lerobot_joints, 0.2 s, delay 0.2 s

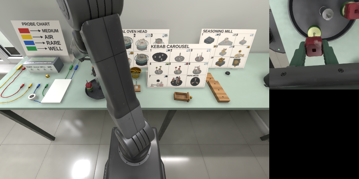R joints -38 25 99 0 56 -51, 422 200 994, 0 1 -100, 100 -3 0, 32. Torso joints 469. Base. Head 0 50. Camera -92 1 1506, 64 0 -77, 0 -100 0
{"j1.pos": -37.8, "j2.pos": 24.9, "j3.pos": 98.9, "j4.pos": 0.4, "j5.pos": 56.0, "j6.pos": -50.9, "grip.pos": 29, "t1.pos": 469.2, "forward.pos": 0.0, "left.pos": 0.0, "turn_left.pos": 0.0, "pan.pos": -0.1, "tilt.pos": 50.0}

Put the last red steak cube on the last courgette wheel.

{"j1.pos": -37.7, "j2.pos": 29.6, "j3.pos": 101.6, "j4.pos": 0.4, "j5.pos": 48.6, "j6.pos": -51.0, "grip.pos": 23, "t1.pos": 469.3, "forward.pos": 0.0, "left.pos": 0.1, "turn_left.pos": 0.0, "pan.pos": -0.1, "tilt.pos": 50.0}
